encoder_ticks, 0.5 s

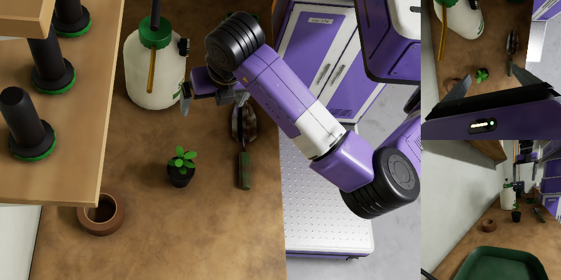R joints 37 109 72 88 65 100 32, 351 -515 285, -15 -4 -99, -26 97 0, 110. Torso joints 370. Camera 898 -601 1157, -47 8 -88, -2 99 10
2467,3291,2862,3054,2789,3191,2417,110,370

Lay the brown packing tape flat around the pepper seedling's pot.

2391,3196,2884,2930,2856,3067,2402,110,370
